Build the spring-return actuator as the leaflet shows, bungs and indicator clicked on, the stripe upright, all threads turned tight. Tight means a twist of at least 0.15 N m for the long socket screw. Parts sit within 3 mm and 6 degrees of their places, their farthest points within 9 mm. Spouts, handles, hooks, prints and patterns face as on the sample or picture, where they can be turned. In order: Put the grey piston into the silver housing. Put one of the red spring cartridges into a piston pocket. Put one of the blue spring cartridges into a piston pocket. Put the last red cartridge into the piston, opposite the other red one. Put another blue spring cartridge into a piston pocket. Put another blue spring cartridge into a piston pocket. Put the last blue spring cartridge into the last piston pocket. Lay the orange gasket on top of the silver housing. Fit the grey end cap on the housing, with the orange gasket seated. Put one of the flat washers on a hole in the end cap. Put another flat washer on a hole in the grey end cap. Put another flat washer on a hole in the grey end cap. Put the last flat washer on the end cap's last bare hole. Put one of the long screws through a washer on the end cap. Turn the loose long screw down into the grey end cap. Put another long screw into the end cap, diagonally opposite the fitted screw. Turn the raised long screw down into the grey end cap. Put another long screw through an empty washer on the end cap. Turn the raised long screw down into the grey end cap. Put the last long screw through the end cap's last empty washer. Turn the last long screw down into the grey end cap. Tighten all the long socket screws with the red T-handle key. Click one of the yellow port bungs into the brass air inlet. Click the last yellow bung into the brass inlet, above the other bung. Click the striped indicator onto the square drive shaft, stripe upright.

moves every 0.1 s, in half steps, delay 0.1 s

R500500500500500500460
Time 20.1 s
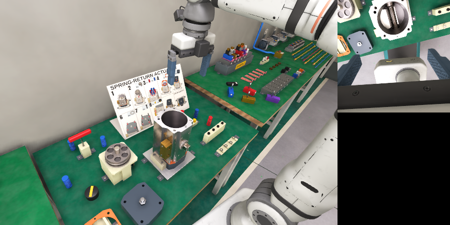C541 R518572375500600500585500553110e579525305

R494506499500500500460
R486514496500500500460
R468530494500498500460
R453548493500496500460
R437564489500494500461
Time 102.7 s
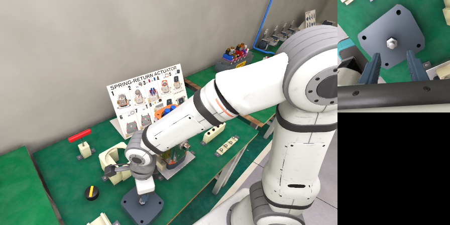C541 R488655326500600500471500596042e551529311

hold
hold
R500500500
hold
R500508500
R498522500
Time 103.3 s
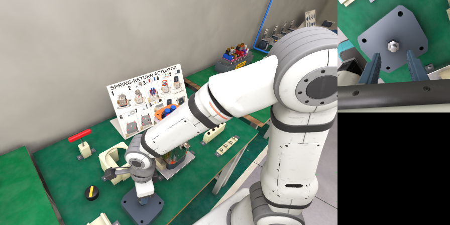C541 R488657325500600500471500596042e549530312

R498540500
R500552500
R502550500
R500542500
R500526500
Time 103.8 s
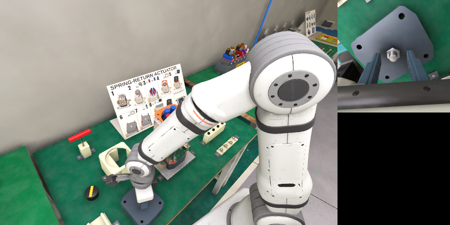C541 R488666325500600500471500596042e541533313

R500512500
hold
hold
R500500500502500500460
R500500500502500500460
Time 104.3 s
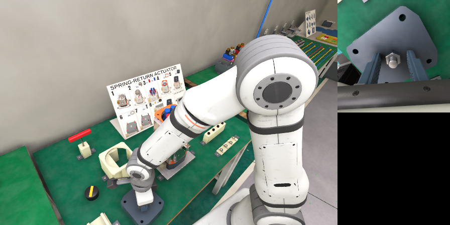C541 R488671326500600500471500596042e538534314

R500500500500500500460
R500498500500500500460
hold
hold
hold
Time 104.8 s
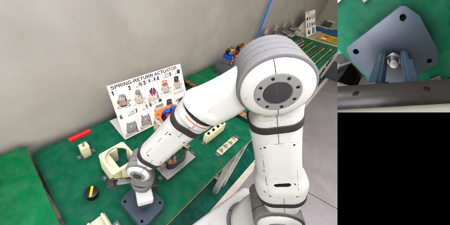C541 R488671325500600500471500596022e538534314

hold
R498492500
R498478500
R500450500
R502420500500502500500
R502392504
R501380506500502502500
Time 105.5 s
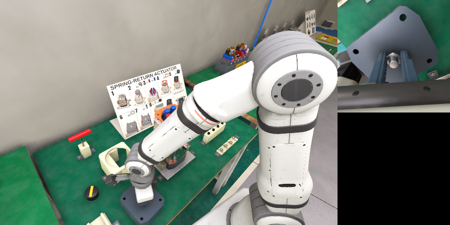C541 R488663325500600500472500596022e545532312

R503378510500502502500
R507380513
R506380517500502500500
R510382521
R513384530500504502500
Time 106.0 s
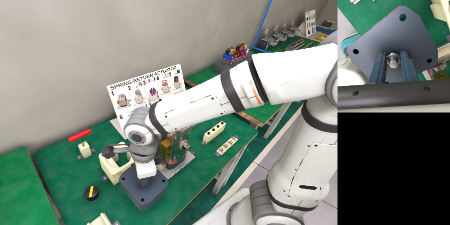C541 R489633328500600500473500596022e566526308

R516388538
R519390548500504500500
R524398557
R528408570
R535422580502502502500
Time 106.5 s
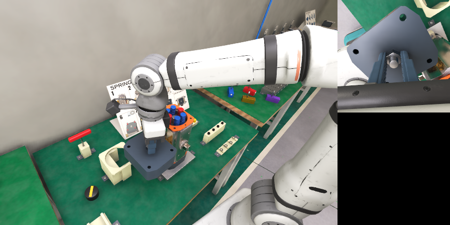C541 R494606338500600500476500597022e578525306

R538438591502504502500
R541454597
R545472604500502500500
R547488606
R543500601500502500500
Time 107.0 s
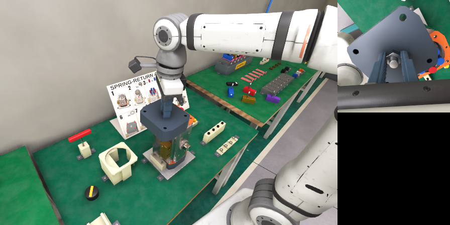C541 R503593358499600500477500597022e579525306

R538508589
R528510570502502498500
R521508547
R511502525
R505498511
